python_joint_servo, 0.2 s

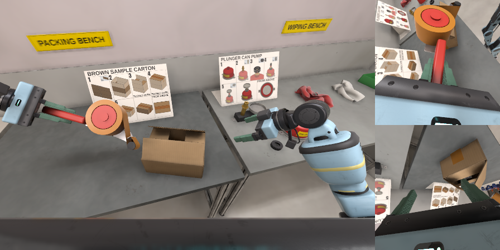R joints 33 35 -12 113 67 -85 -23, 473 -214 191, 39 59 -71, -83 55 0, 110. L joints 88 81 -78 95 134 -69 65, 436 375 289, 22 -74 -64, -77 27 -58, 22. Torso joints 519. Base. Head 0 45. Camera 90 0 596, 71 0 -71, 0 -100 0
right.servo_j([0.575, 0.613, -0.205, 1.971, 1.173, -1.477, -0.406])
right.gripper.move(0.110)
left.servo_j([1.543, 1.407, -1.365, 1.659, 2.342, -1.210, 1.134])
left.gripper.move(0.022)
torso.move(0.519)
base.move(0.000, 0.000, 0.000)
head.move(0.000, 0.786)

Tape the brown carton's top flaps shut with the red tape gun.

right.servo_j([0.573, 0.614, -0.204, 1.970, 1.174, -1.476, -0.407])
left.servo_j([1.550, 1.324, -1.324, 1.689, 2.284, -1.104, 1.058])
left.gripper.move(0.000)
head.move(0.000, 0.784)
